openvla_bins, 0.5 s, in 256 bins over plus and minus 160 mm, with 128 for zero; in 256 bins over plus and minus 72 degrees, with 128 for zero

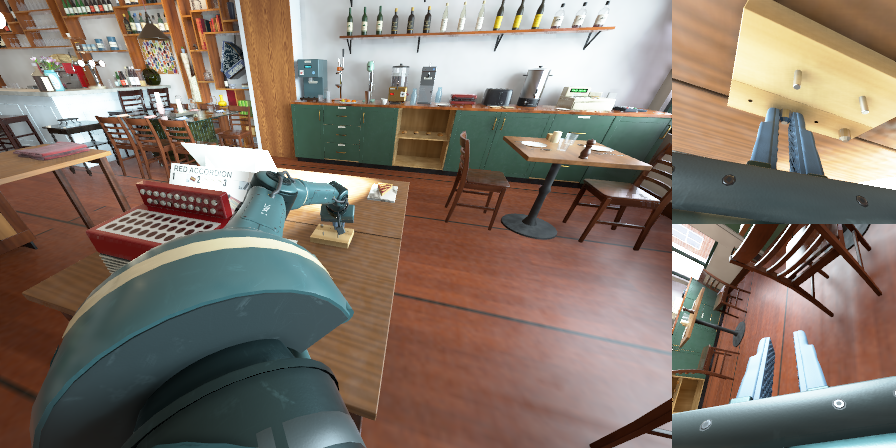R 350 360 273, 86 15 48, 1 95 -32, 21. L 11 9 928, 6 48 88, -99 -6 10, 11. Base. Head 63 32. Camera 531, 0 -85 -52

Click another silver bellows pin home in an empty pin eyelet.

126 124 119 129 135 142 48 128 109 116 128 128 128 1 128 128 128 128 128
